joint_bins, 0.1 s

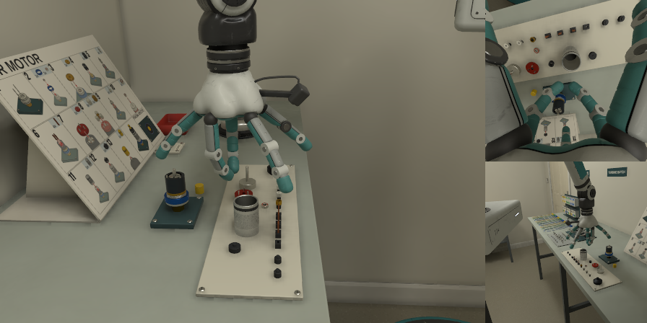R joints -45 48 101 0 31 -1, 435 382 958, 0 0 -100, 70 72 0, 152, tips 0 -123 125, 110 -36 130, 7 10 147, -69 95 129, -12 -4 147. Torso joints 861. Camera 161 889 1212, 42 -82 -39, -90 -44 -3

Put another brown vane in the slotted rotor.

125 127 132 128 125 88 245 128 128 128 128 128 128 128 128 128 128 128 128 128 128 128 128
